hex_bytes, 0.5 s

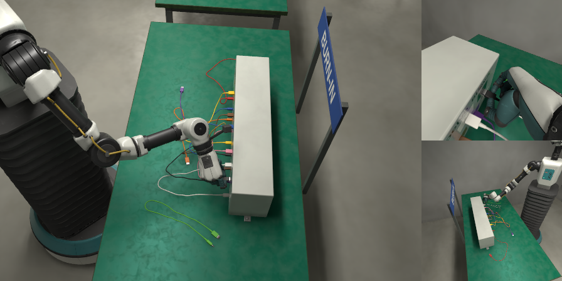R 89 1238 695, 44 90 -1, 5 -3 -100, 5, tips 17 33 107, 18 59 108, 7 45 63, -10 43 56, -22 42 51. Base. Camera 1344, 3 82 57, 100 -3 0

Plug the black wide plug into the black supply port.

80F8047FE7697DA843FFF800800800800800800800800800800800800800800800800800800
